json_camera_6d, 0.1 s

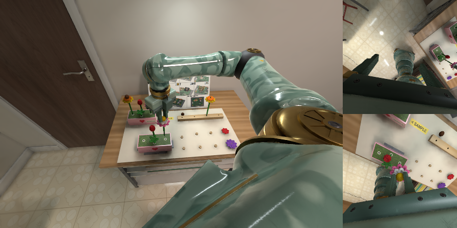R -36 13 506, 1 69 72, 71 -52 48, 20. L -405 40 184, 0 69 73, 76 -47 45, 110. Base. Camera 606, 0 -69 -73
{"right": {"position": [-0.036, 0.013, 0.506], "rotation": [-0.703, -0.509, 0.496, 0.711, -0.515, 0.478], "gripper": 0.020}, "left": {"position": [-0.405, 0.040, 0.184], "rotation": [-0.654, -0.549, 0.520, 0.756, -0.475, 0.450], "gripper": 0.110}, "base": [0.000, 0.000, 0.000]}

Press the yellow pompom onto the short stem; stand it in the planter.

{"right": {"position": [-0.036, 0.021, 0.513], "rotation": [-0.703, -0.510, 0.496, 0.711, -0.513, 0.480], "gripper": 0.000}, "left": {"position": [-0.405, 0.039, 0.184], "rotation": [-0.654, -0.549, 0.520, 0.756, -0.475, 0.450], "gripper": 0.110}, "base": [0.000, 0.000, 0.000]}
